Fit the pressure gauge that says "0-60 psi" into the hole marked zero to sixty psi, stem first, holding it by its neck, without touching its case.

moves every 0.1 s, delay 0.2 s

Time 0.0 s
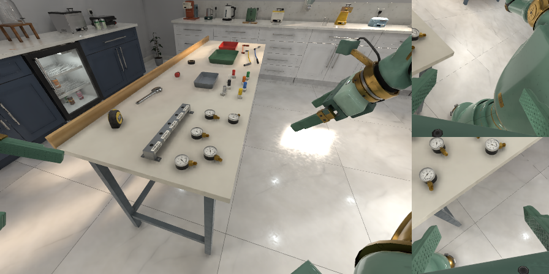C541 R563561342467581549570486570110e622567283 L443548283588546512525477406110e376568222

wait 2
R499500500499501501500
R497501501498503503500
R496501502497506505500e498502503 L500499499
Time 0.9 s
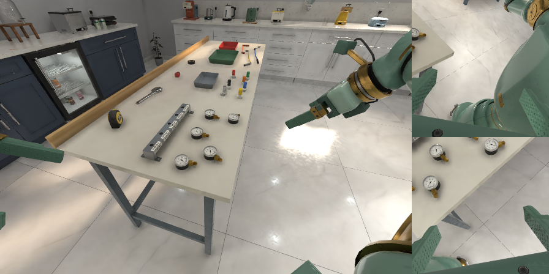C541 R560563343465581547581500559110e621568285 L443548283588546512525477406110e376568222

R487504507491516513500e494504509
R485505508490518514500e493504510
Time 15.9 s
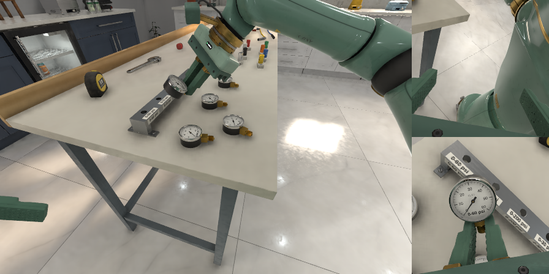C541 R487547348448585505442460571013e581523322 L455546259588546512525477406110e376566205

R502508501505486474500
R501510500502485475500
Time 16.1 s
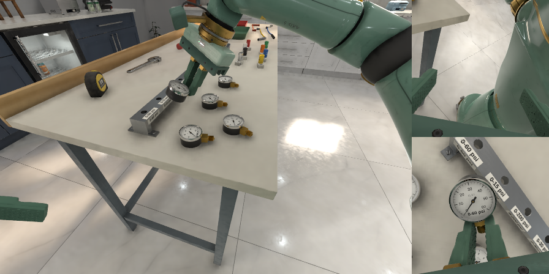C541 R488549348469595506425472559013e573518323 L455546259588546512525477406110e376566205

R500513500500485476500
R500517500499490483500
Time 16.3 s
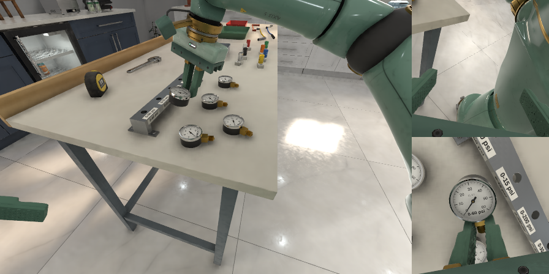C541 R488550349483598505416483552013e564514323 L455546259588546512525477406110e376566205

R500520499499494490500
R501517498500497495500
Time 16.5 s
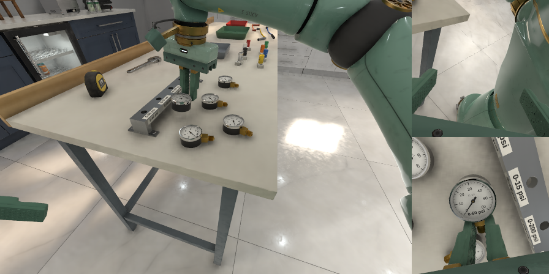C541 R488555349498600503410497544013e557513323 L455546259588546512525477406110e376566205

R500511499
R500507499
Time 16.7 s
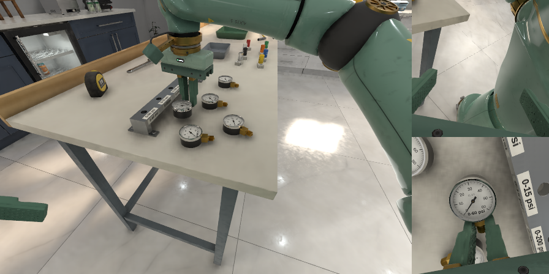C541 R488558349501600503409500542013e555514323 L455546259588546512525477406110e376566205

R501504499
R501502499
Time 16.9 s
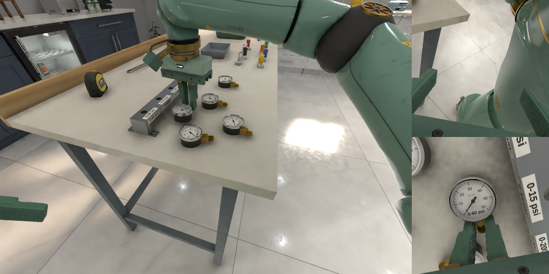C541 R488560349502600503409500542013e555515324 L455546259588546512525477406110e376566205

R500500499500500500523
hold
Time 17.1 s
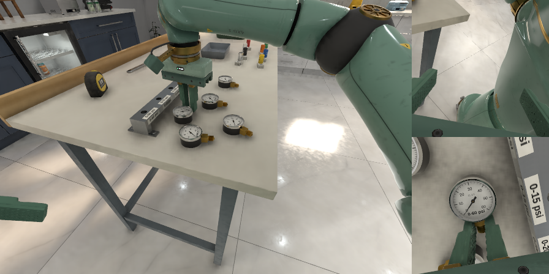C541 R488561349501600503409500542013e556516324 L455546259588546512525477406110e376566205

hold
hold
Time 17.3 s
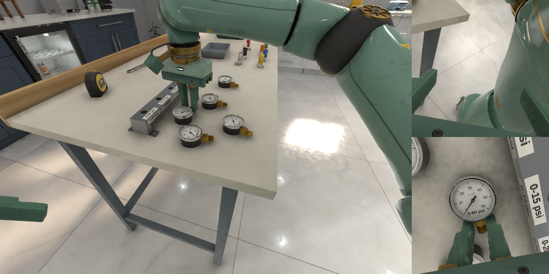C541 R488561349502600503409500542036e555516324 L455546259588546512525477406110e376566205

R500500500499500501500
R500499499495500502500
R501499499492500503500
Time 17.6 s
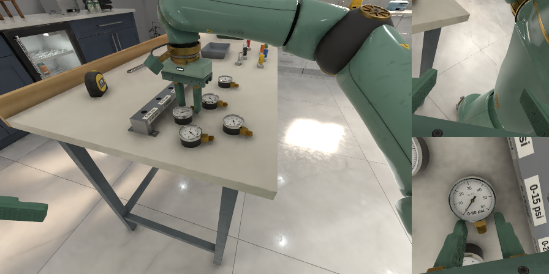C541 R488561349501600503409500542036e555516324 L455546259588546512525477406110e376566205

R501499499495500503500
hold
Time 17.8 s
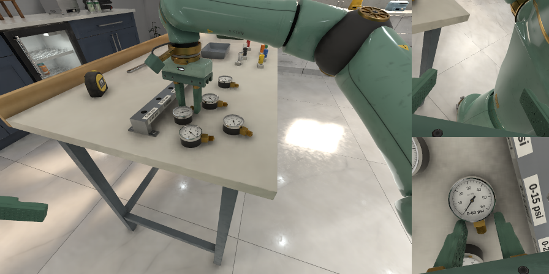C541 R488561349500600498409500542036e556517324 L455546259588546512525477406110e376566205

hold
hold
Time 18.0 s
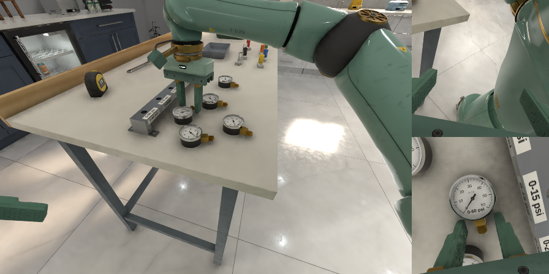C541 R488561349497600495409500542036e556517324 L455546259588546512525477406110e376566205

R500499500499501500490
R500499500499501499464
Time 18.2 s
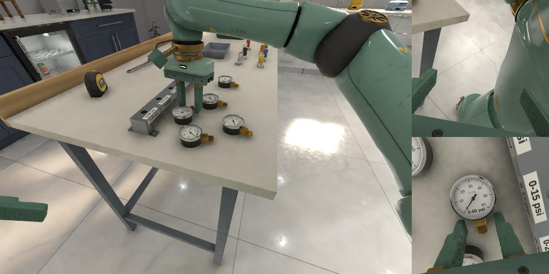C541 R488561349497600495409500542036e556517324 L455546259588546512525477406110e376566205

R500499499
hold
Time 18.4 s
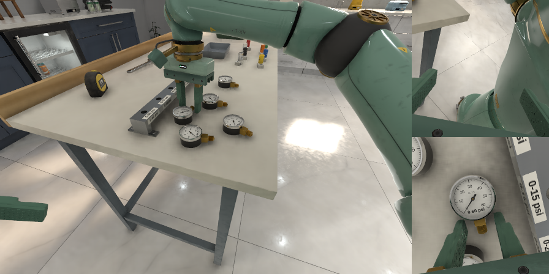C541 R488561349498600494410501543013e555517324 L455546259588546512525477406110e376566205

hold
hold
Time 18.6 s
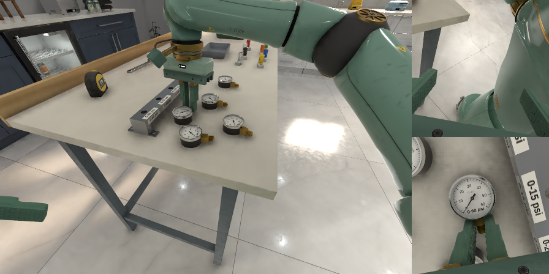C541 R488561348498600494410501543013e555517324 L455546259588546512525477406110e376566205

hold
R500492500501500501500
R500485499502500502500
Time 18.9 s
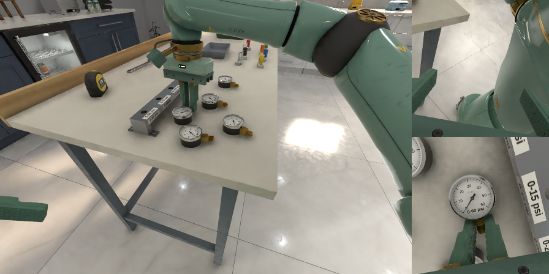C541 R488561348498600494410501543013e555517324 L455546259588546512525477406110e376566205

R499480498502502509500
R497479497500506518500
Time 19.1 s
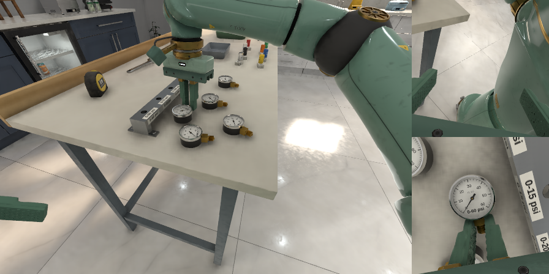C541 R488557348495600496410497543013e556515324 L455546259588546512525477406110e376566205

R495481496498509525500
R494484495496510528500
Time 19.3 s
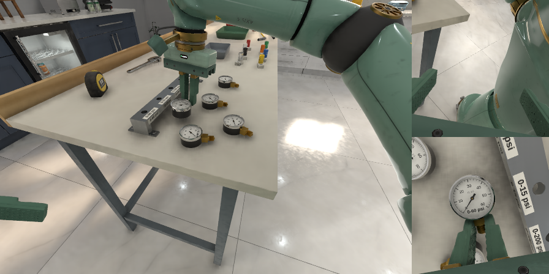C541 R487553348484599497413487547013e562516324 L455546259588546512525477406110e376566205

R492486494493510529500
R491488494490511529500
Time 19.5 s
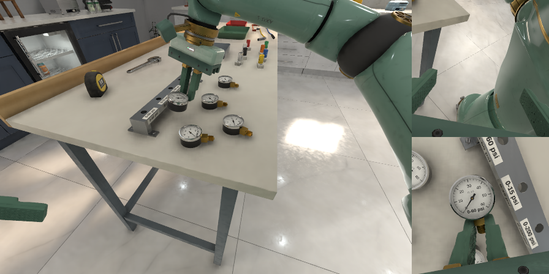C541 R486550347463593497421471554013e571520324 L455546259588546512525477406110e376566205

R490490494487511528500
R489491493485511526500
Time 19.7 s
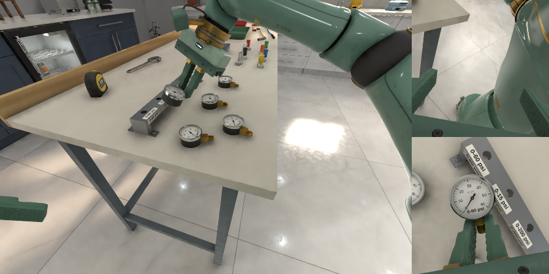C541 R483547346439579494437457565013e578525323 L455546259588546512525477406110e376566205

R488492492482511524500
R486493492479510522500
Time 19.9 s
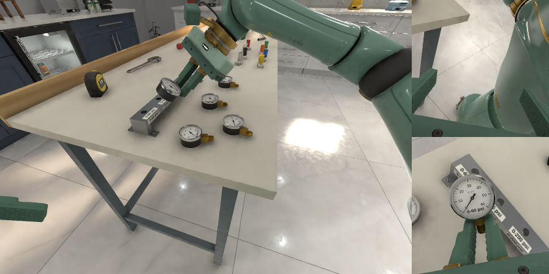C541 R481546345428569491448455573013e584531322 L455546259588546512525477406110e376566205

R484495491477510521500
R482496490475511519500e508517497
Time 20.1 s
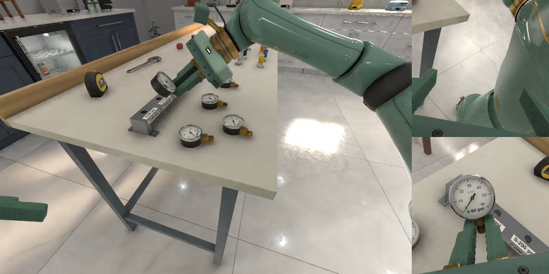C541 R477544343415550487465462585013e587536322 L455546259588546512525477406110e376566205

R479498488474511516500
R477501486474510513500
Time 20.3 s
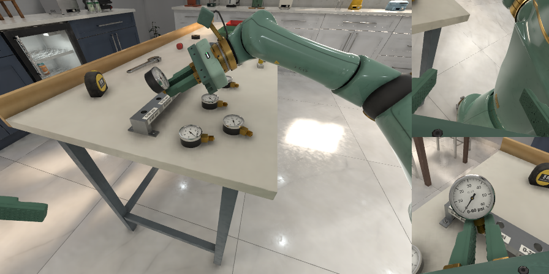C541 R474543341409539487474471592013e589540321 L455546259588546512525477406110e376566205

R476505486480508509500
R478508487488505505500
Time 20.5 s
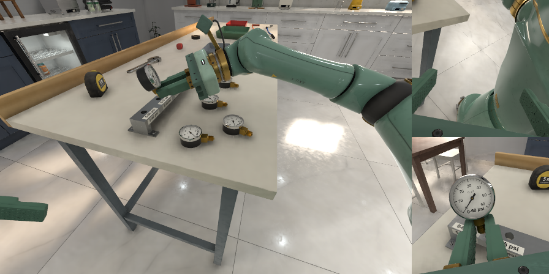C541 R468544338404526488485492599013e588543321 L455546259588546512525477406110e376566205

R484509490495502502500
R491508494
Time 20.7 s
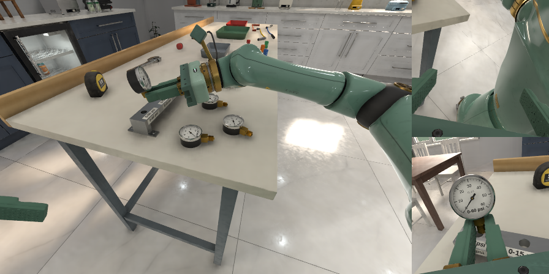C541 R464546336403522489488497599013e586544322 L455546259588546512525477406110e376566205

R497506497
R500503499500500500500
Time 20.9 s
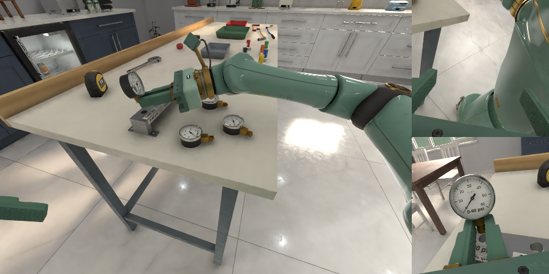C541 R462548334403522489489498599013e584544323 L455546259588546512525477406110e376566205

hold
hold
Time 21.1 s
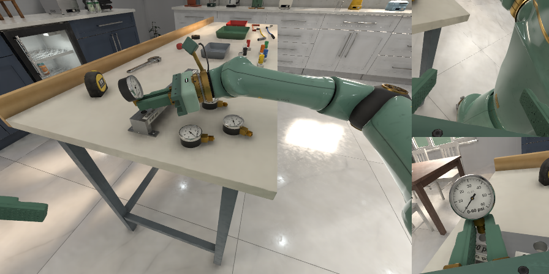C541 R461549334403522489489498599013e584545323 L455546259588546512525477406110e376566205

hold
R501500499499500501500
R500502499
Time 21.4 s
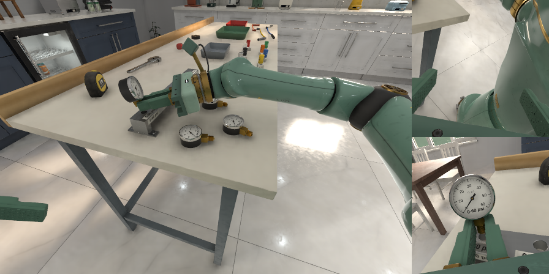C541 R461549334403522489489498599013e584545323 L455546259588546512525477406110e376566205

R501503500
R501504500
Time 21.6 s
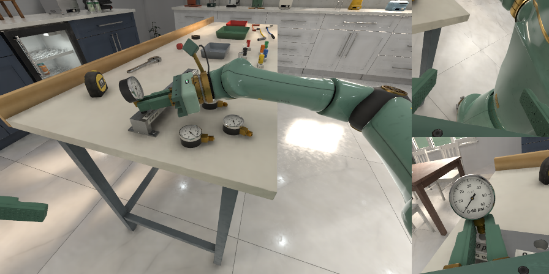C541 R461549334403521489488499599013e584546322 L455546259588546512525477406110e376566205

R502504499
R501503499
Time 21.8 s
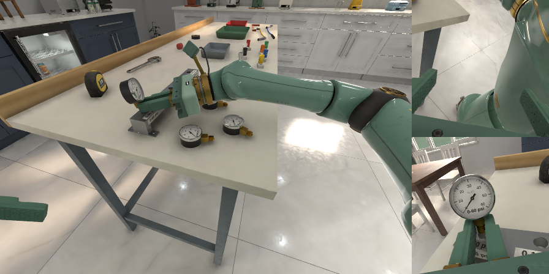C541 R462550334403521489489499599013e585546322 L455546259588546512525477406110e376566205

R501502500
R501501500
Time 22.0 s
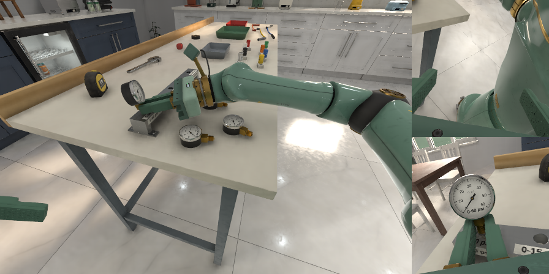C541 R462551334403521489489499599013e585547322 L455546259588546512525477406110e376566205

hold
hold
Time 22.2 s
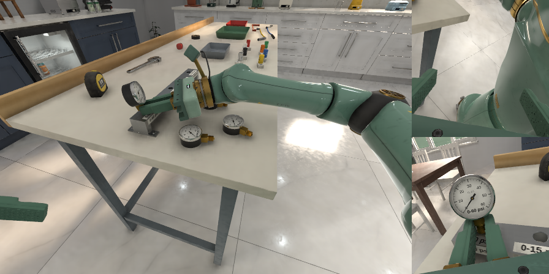C541 R462551335403521489489499599013e585547322 L455546259588546512525477406110e376566205

R500500499500500500540
R500500499500500500540
R500500500500500499540
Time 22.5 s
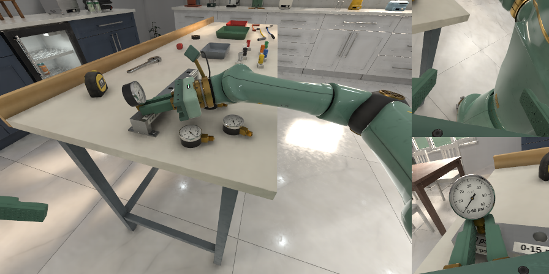C541 R462551335403521489489499599014e585548322 L455546259588546512525477406110e376566205

R500500500500500499537
hold
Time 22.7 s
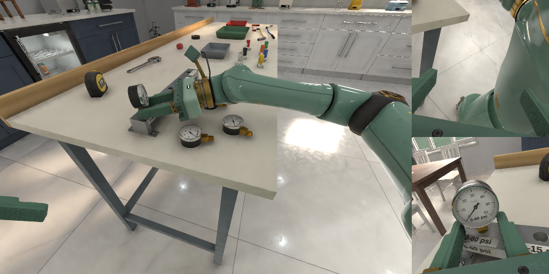C541 R462551334403521489489499599066e585547322 L455546259588546512525477406110e376566205

hold
hold
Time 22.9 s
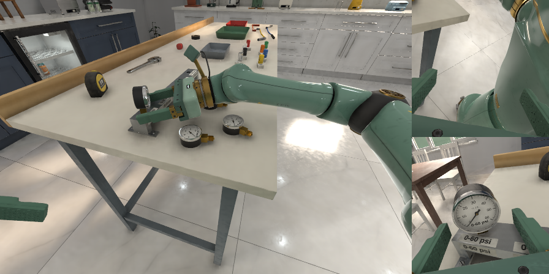C541 R462552334403521489489499599090e585547322 L455546259588546512525477406110e376566205

hold
R507497500
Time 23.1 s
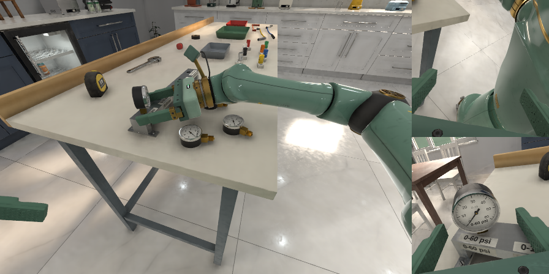C541 R462552334403521489488499599090e585547322 L455546259588546512525477406110e376566205

R514495501
R520491502
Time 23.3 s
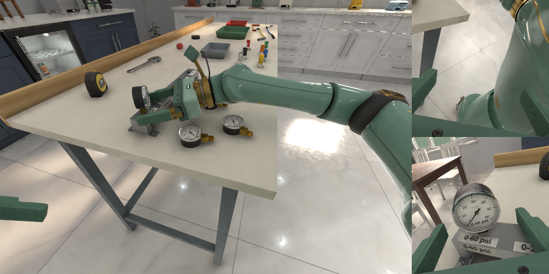C541 R463551334403521489489499599090e586547322 L455546259588546512525477406110e376566205

R524487503
R526482502
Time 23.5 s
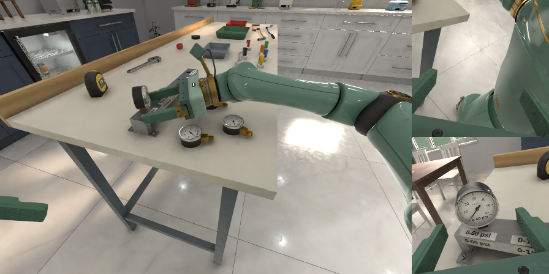C541 R469549335403521489489500599090e589547320 L455546259588546512525477406110e376566205

R525478502
R521479502
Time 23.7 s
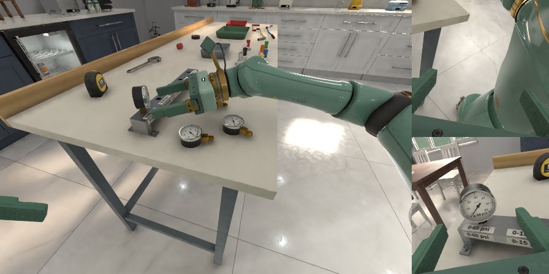C541 R473546336403521489489499599090e594546318 L455546259588546512525477406110e376566205

R516482501
R510485500
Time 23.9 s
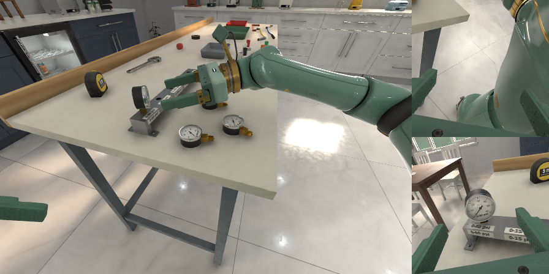C541 R478541336403521489489499599090e597544316 L455546259588546512525477406110e376566205

R507490500
R504495500
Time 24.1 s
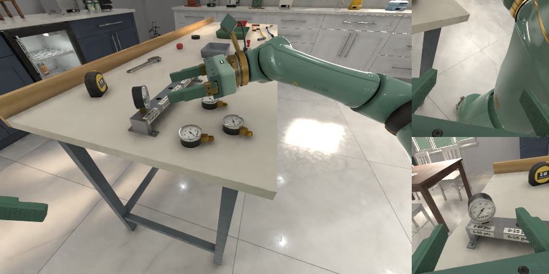C541 R481538337403521489489499599090e599543315 L455546259588546512525477406110e376566205

hold
hold
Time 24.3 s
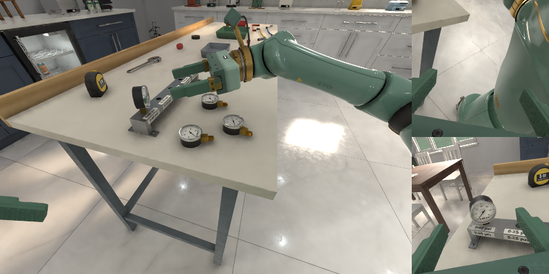C541 R482537337403521489489499599090e599543315 L455546259588546512525477406110e376566205

hold
R500499499
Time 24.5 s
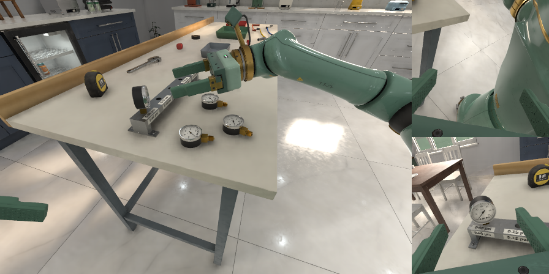C541 R482537337403521489488499599090e599543315 L455546259588546512525477406110e376566205

hold
hold
